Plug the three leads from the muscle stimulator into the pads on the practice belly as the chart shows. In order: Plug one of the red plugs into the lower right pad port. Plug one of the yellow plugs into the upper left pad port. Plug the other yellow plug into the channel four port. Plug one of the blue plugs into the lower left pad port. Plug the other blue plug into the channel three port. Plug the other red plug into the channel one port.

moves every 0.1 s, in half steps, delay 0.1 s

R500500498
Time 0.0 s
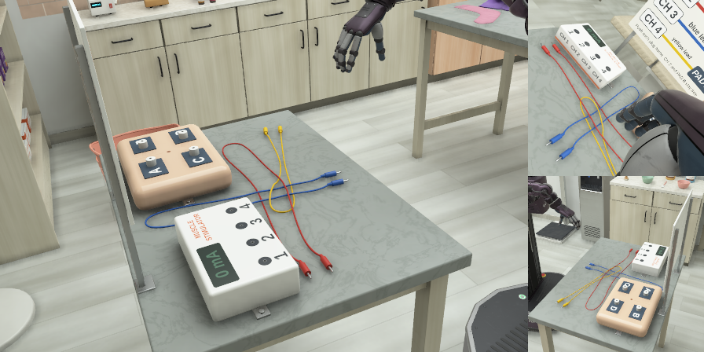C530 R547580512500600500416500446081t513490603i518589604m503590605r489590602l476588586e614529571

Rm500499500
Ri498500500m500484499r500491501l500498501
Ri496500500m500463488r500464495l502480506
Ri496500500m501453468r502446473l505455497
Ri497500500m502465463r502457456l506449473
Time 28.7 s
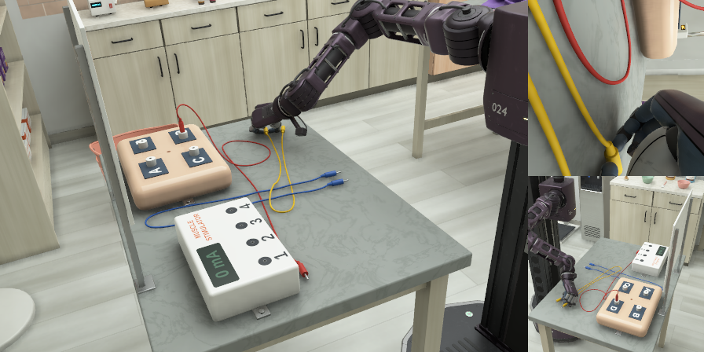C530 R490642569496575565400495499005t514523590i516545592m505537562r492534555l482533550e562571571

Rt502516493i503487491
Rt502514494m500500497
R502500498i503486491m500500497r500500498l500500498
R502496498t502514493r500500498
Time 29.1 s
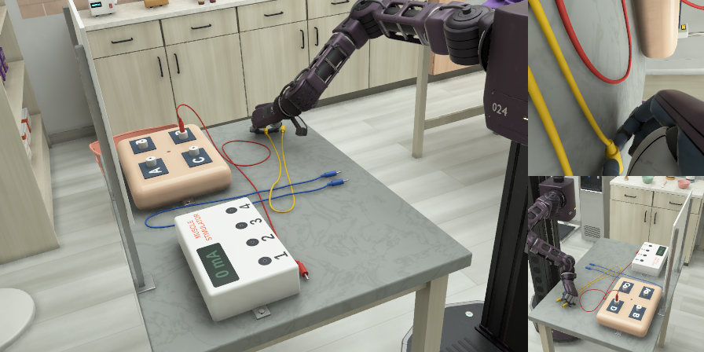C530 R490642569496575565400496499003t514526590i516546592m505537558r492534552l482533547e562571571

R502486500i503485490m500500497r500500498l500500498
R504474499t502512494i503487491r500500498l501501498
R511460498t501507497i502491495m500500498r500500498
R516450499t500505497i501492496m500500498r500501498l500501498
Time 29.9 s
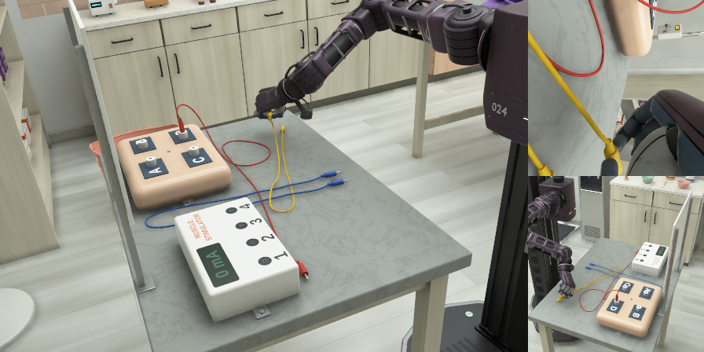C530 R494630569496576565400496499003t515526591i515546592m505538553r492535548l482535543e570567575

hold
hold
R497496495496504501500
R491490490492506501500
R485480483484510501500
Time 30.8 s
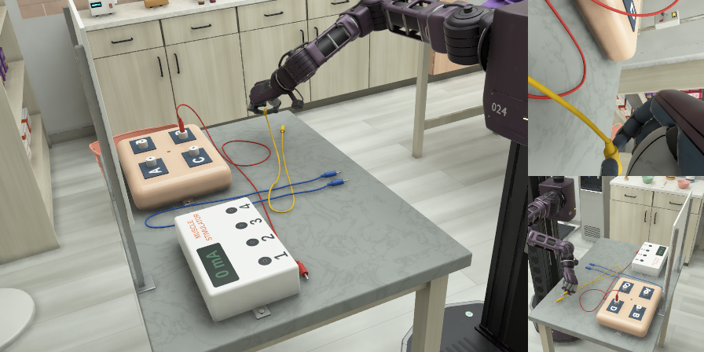C530 R489625565501586551401495511003t515526591i516546592m505538553r492535547l482535543e567568574

R471464469467520505500
R470466471467520503500
R470466471465520502500
R471468469465520504500
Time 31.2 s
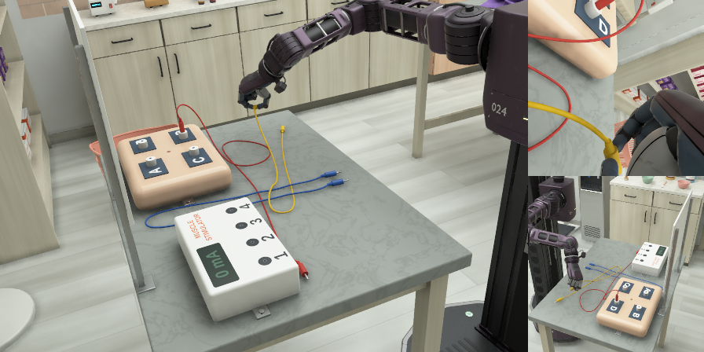C530 R483618558504595530403496525003t515526591i516546592m505538553r492535547l482535543e563568572

R469470467466520509500
R467474464470520511500
R465478464469520515500
R466482460471520517500
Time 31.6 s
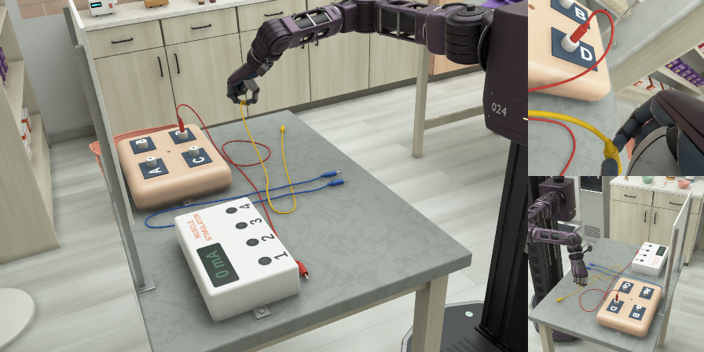C530 R477613551501600507408498539004t515526591i516546592m505538553r492535547l482535543e559568569

R466486460470520519500t499507497i502492495r499501499
R464486458472520520500t499506497
R464486458470520519500
R465486456470520519500i499493495
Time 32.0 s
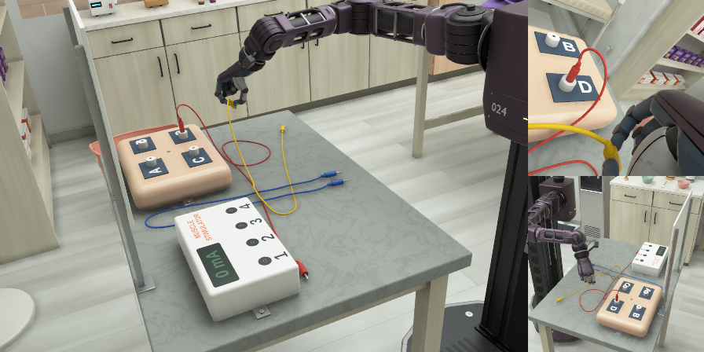C530 R469610543488599489415496552003t514526590i518545592m505538553r491536547l482535543e555569567

R464488458470520519500t501506497
R464488458472520520500t502506497
R464488458472520520500t502507496i502490493
R465490456472520520500t502505497i502492495
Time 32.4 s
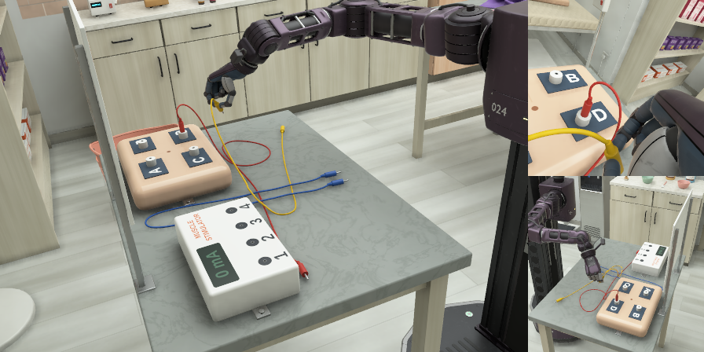C530 R462608535473592472423497564003t514526590i515546592m505538553r491536547l482535543e551570564

R465492456472522522500t501505497
R467494456474522522500
R468500458476520524500e476502484
R470506461477520527500
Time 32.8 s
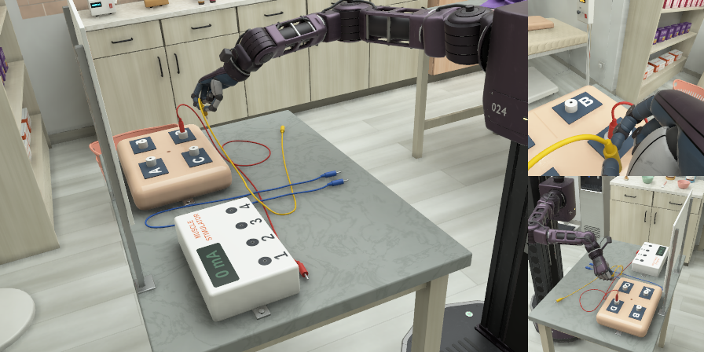C530 R454606526456581462433499574003t515526590i518546592m505538553r491536547l482535543e547571561

R470508461477522527500
R474510463480520525500
R475508466482518523500
R484506475487514518500
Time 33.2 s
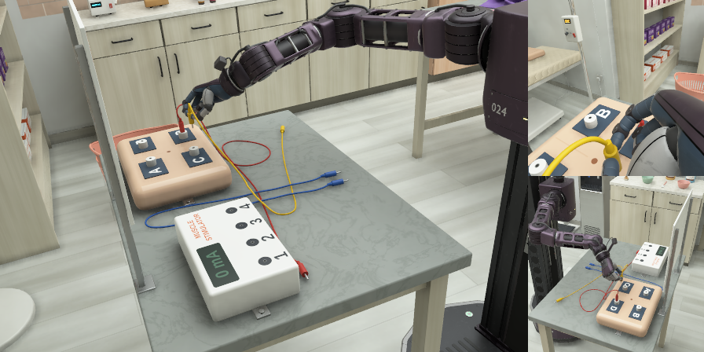C530 R447608519438567458444499583003t514526590i518546592m505538553r491536547l482535543e542573556

R491504482492510513500
hold
R501500496
hold
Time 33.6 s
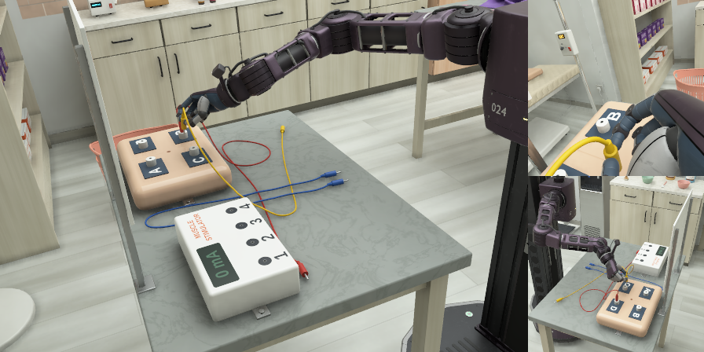C530 R445608516431560459449500586003t514526590i518546592m505538553r491536547l482535543e541575554

hold
hold
hold
hold
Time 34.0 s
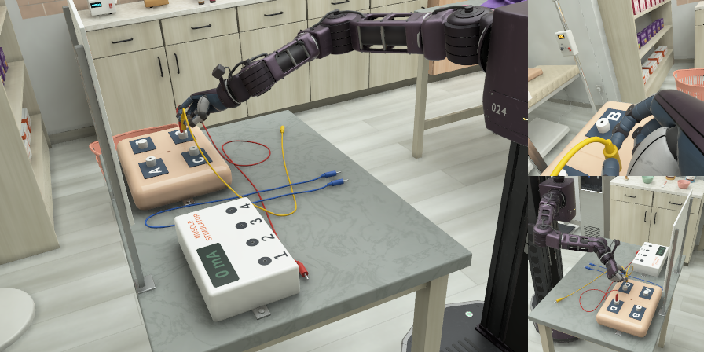C530 R445608516431560459449500586003t514526590i518546592m505538553r491536547l482535543e540575554

R502498500
hold
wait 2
R495498493500500498500t502505498
R484500487499500496500
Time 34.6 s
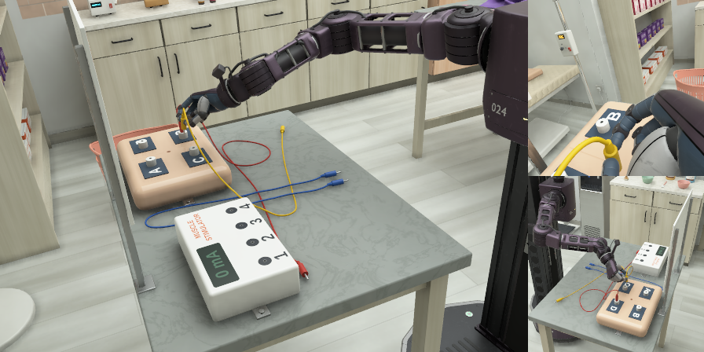C530 R445608516431560459449500586003t514526590i518546592m505538553r491536547l482535543e540575554

R465502476499500494500
R450506470499500494500
R441506462501500492500
R439506462501500492500t501507497i500491495
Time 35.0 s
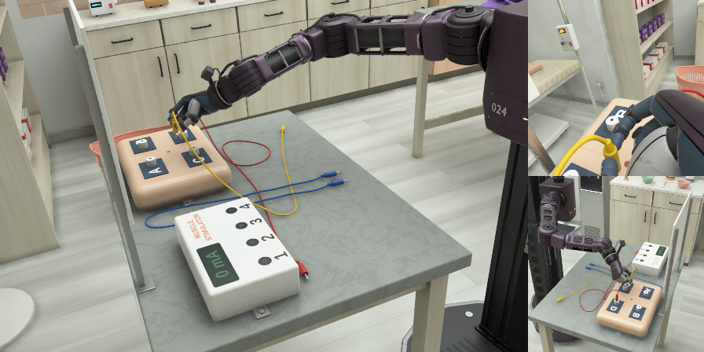C530 R437609512434562458448502586003t515526590i518546592m505538553r491536547l482535543e534576545

R445506463501500492500t501509496i500490494
R457506469t501510495i501488493
R471506479500502498500t501512494i502487492
R484504489t502514493i503486491
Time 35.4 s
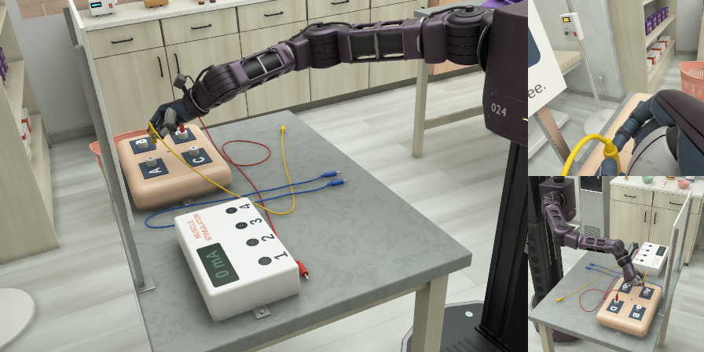C530 R427611505437566458448505586003t516526591i516545592m505538553r491536547l482535543e527577533

Rt501509495i502490493
R500498498t501506497i501493496
R502498498t500506497
hold
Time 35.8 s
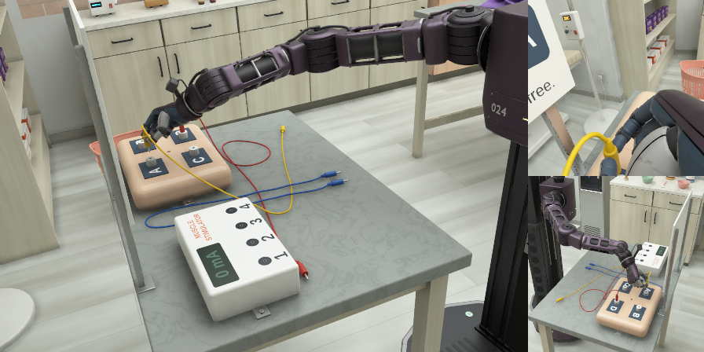C530 R425612505437566459449505586003t516526591i516545592m505538553r491536547l482535543e526577532

R502498498
hold
hold
R502498498504500503500
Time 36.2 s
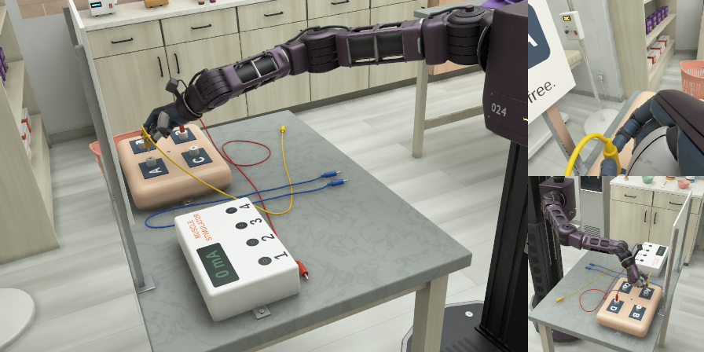C530 R425612505437566459449505586003t516526591i516545592m505538553r491536547l482535543e526578531

R502500500507500507500
R502504498512500512500
R502506500514500514500
R502508498513500510500e500502498
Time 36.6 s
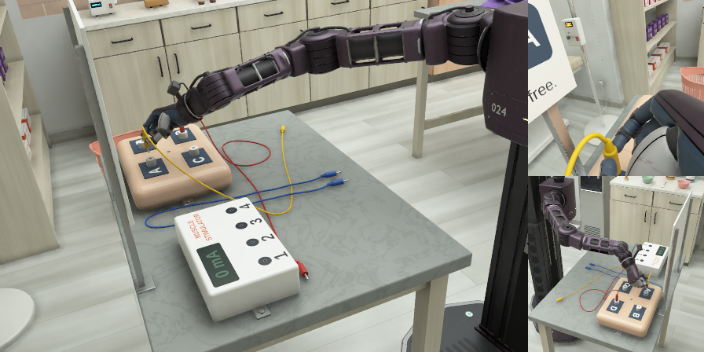C530 R425613505433564463449497586004t516525591i516545592m505538553r491536547l482535543e527579531

R504512501507500505500
R504512501
R502514500
R502510498
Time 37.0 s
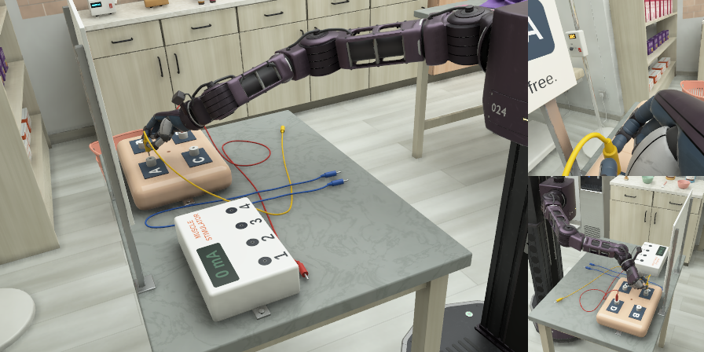C530 R425615505431564466449491586004t516525591i516545592m505538553r491536547l482535543e526580531

R502508498
hold
hold
hold
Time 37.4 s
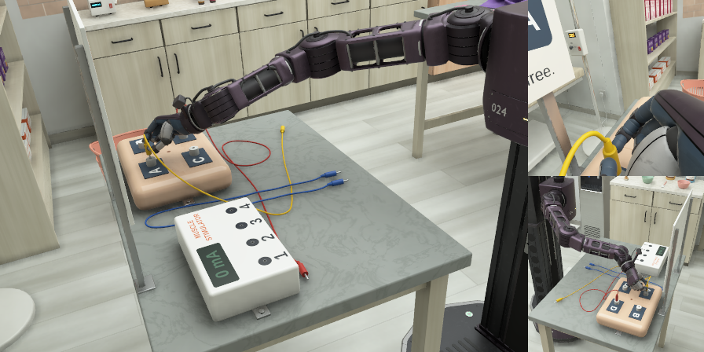C530 R425617505431564465449491586004t516525591i516545592m505538553r491536547l482535543e526580531

R502502498499500504500t499507496i502492495
R504504499501500508500
R504508499t499508496i501491494
R502508500t499510495i499490493
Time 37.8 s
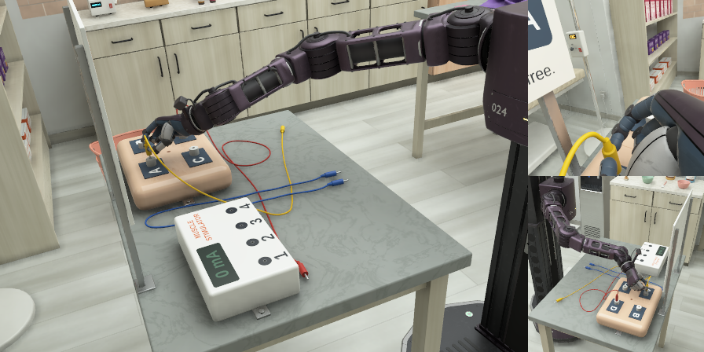C530 R425617504429562465449490586003t516526591i519545592m505538553r491536547l482535543e527581531

R500512500t499512494i499489492
R500512500t500513493i502487491
R500512498t500515492i502486490
Rt500516491i503484489
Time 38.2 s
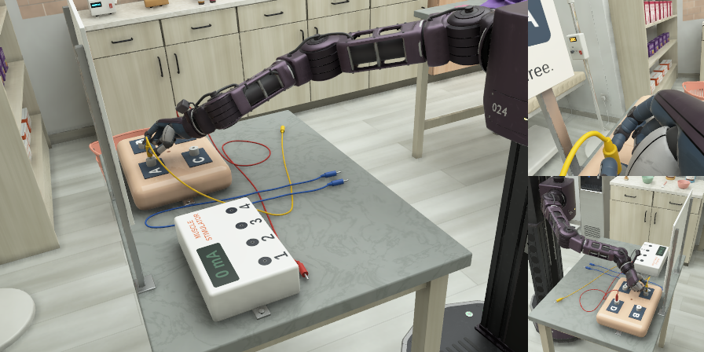C530 R425618505429561466450490586003t516526591i516545592m505538553r491536547l482535543e527582531

hold
hold
R500506498
R500508498
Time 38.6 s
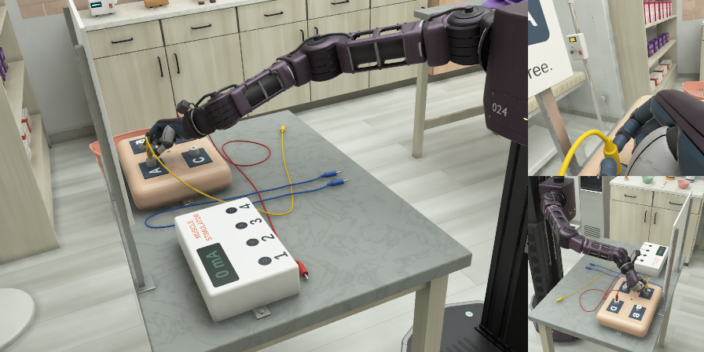C530 R425618505429561466450489586003t516526591i516545592m505538553r491536547l482535543e527582531

R498510498
R499514496
R499518496
R499520496500500500500
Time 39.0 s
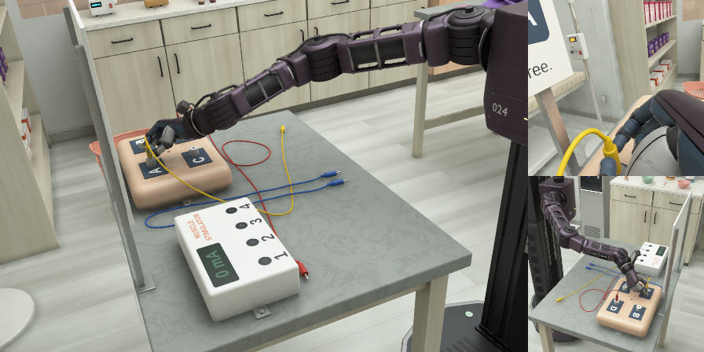C530 R425619505428561466450489586003t517526591i516545592m505538553r491536547l482535543e527582530

hold
R501514496
R503504496
R504496499
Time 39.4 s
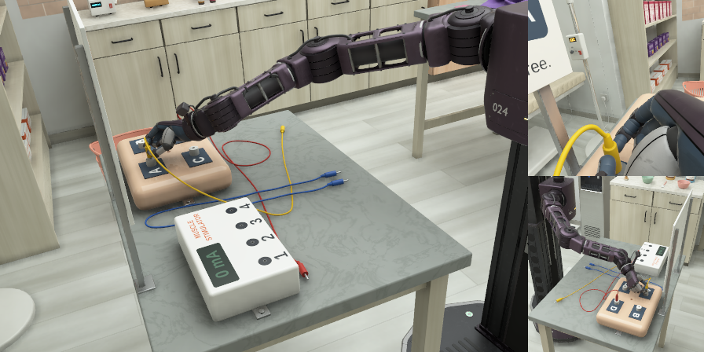C530 R425619505428560466450489586003t518526590i516545592m505538553r491536547l482535543e527583530

R502494498
Rt497516491i504484488
hold
Rt497511494i503487491
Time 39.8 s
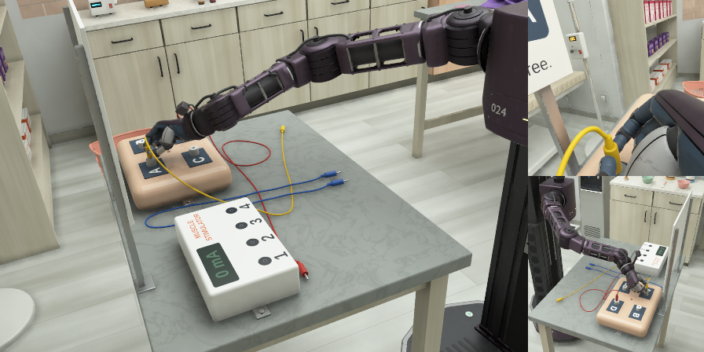C530 R425619505429561466450490586003t517526590i516545592m505538553r491536547l482535543e527582531

Rt496506497i502491495
Rt496506496i502491494
R504502501
R504506501t497507496
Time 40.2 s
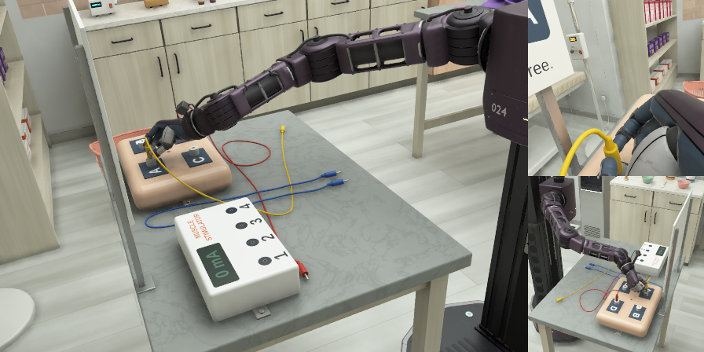C530 R425619505429561465450490586003t516526590i516546592m505538553r491536547l482535543e527582531

Rt499503498i501495497
Rt500499500i500500501
Rt500497500i500502500
R500504500t499495501i499504500
